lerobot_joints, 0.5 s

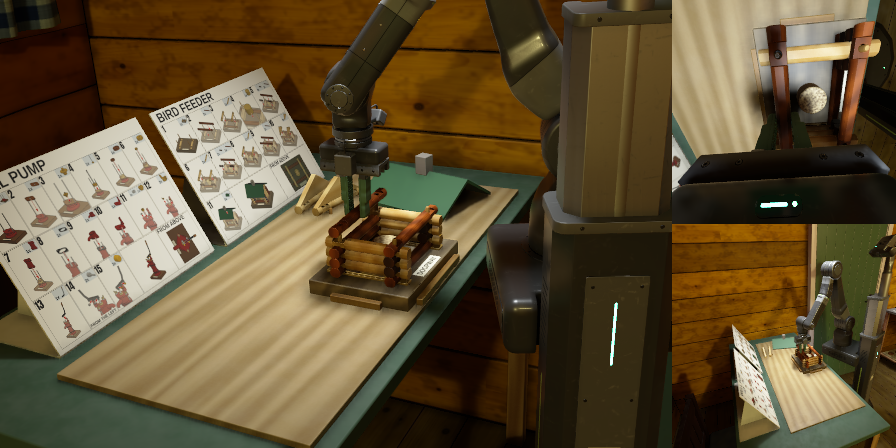R joints -83 32 111 0 37 105, 171 356 132, 0 0 -100, -38 -93 0, 19. Torso joints 443. Base. Camera -1163 256 669, 92 10 -39, 8 -100 -6
{"j1.pos": -82.8, "j2.pos": 32.5, "j3.pos": 110.7, "j4.pos": -0.4, "j5.pos": 36.7, "j6.pos": 105.4, "grip.pos": 17, "t1.pos": 443.4, "forward.pos": 0.0, "left.pos": 0.0, "turn_left.pos": 0.0}

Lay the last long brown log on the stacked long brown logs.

{"j1.pos": -82.8, "j2.pos": 35.2, "j3.pos": 111.2, "j4.pos": -0.5, "j5.pos": 33.3, "j6.pos": 105.4, "grip.pos": 14, "t1.pos": 443.4, "forward.pos": -0.1, "left.pos": 0.0, "turn_left.pos": 0.0}
